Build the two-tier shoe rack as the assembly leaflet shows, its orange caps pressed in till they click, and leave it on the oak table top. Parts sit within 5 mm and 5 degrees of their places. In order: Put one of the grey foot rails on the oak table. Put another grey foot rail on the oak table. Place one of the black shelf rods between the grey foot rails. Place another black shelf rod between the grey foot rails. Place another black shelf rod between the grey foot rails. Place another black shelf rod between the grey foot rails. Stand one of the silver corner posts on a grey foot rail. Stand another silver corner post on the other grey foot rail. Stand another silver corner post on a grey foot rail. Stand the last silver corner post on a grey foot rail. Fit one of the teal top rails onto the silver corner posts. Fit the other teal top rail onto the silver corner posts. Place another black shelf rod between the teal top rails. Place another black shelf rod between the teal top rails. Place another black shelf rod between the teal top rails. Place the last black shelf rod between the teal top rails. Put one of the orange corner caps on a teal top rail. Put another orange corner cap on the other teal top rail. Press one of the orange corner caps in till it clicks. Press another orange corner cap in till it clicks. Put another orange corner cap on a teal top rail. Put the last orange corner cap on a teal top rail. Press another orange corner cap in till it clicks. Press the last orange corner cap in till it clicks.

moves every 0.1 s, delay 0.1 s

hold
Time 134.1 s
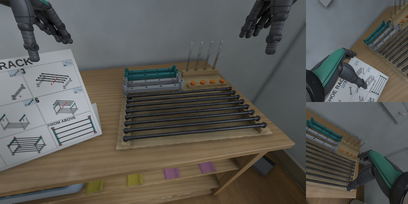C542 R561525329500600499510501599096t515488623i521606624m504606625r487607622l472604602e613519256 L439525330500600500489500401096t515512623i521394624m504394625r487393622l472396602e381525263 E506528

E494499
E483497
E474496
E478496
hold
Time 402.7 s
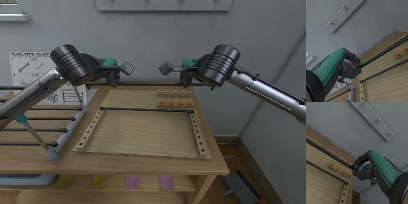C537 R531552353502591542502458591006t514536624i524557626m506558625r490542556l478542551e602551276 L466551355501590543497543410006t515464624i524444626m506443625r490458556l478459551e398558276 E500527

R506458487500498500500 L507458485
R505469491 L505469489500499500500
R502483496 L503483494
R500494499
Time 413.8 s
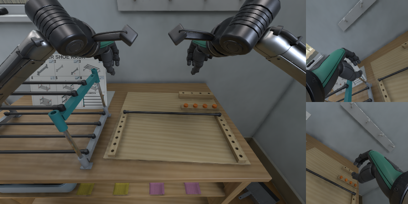C537 R533540350501591542501458591023t515528624i524566625m507565625r490540566l478539559e602546277 L469539351500590543499543410023t515473625i524435626m506435625r490460566l478461559e401553281 E500527

B500448500
B500453500
B500458500
B500463500
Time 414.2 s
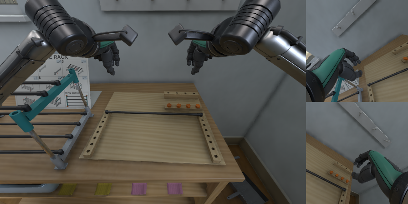C537 R533540350501591542501458591023t515528624i524566625m507565625r490540566l478539559e602546277 L469539351500590543498543410023t515473625i524435626m506435625r490460566l478461559e401553281 E500527

B500468500
B500473500
B500479500
B500485500
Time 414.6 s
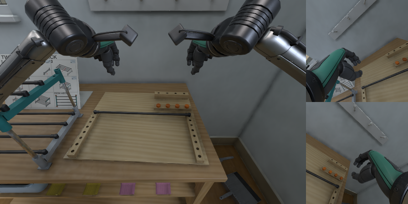C537 R533540350501591542501458591023t515528624i524566625m507565625r490540566l478539559e602546277 L469539351500590543498543410023t515473625i524435626m506435625r490460566l478461559e401553281 E500527

B500491500
hold
hold
hold
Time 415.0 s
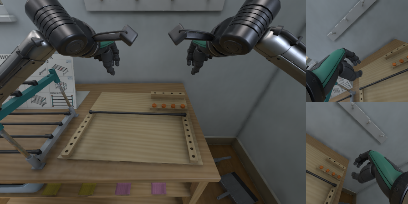C537 R533540350501591542501458591023t515528624i524566625m507565625r490540566l478539559e602546277 L469539351500590543498543410023t515473625i524435626m506435625r490460566l478461559e401553281 E500527

hold
hold
R496511504 L496510505
R490522509 L490522511500501500500
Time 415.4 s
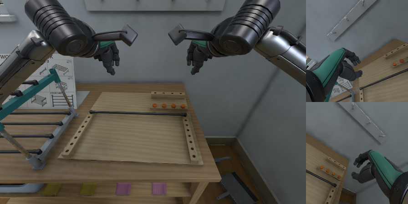C537 R533540350501591542501458591023t515528624i524566625m507565625r490540566l478539559e603546277 L469539351500590543499543410023t515473625i524435626m506435625r490460566l478461559e401553281 E500527

R484533514500501500500 L484534516
R482539516 L482539519500501500500
R481542517500501500500 L481542519500501500500
R481542517e486515506 L481541519500501500500
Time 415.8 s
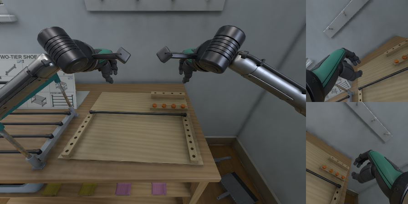C537 R527555356501591542502458591023t515528624i524566625m507565625r490540566l478539559e597553280 L462554358501590543497543410023t515473625i524435626m506435625r490460566l478461559e396560273 E500527

R482542517500501500500e485514506 L481541520500501500500
R482542516e484516505 L482542520500501500500
R481543516501501501500e483517504 L482542519500501500500
R482543515501501501500 L483543518501502500500
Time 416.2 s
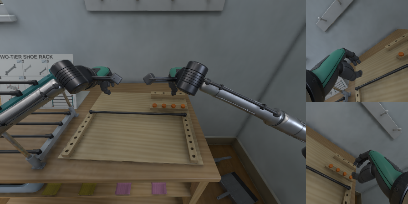C537 R519572363502591541503458591023t515528624i524566625m507565625r490540566l478539559e591560282 L455571366501591542496542409023t515473625i524435626m506435625r490460566l478461559e393565268 E500527

R486544513 L486544515
R490543509 L489543511e499510493
R495537505 L495536506e500508495
R498527501 L498527502500500500500
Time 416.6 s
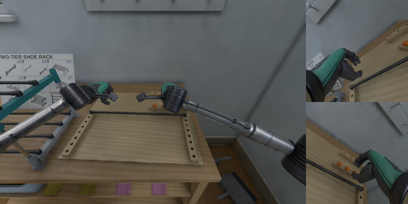C537 R514591368502591542504458591023t515528624i524566625m507565625r490540566l478539559e585567282 L449589372502590543495543410023t515473625i524435626m506435625r490460566l478461559e392569264 E500527

R500514500 L501514499
R500505499
hold
L500500500
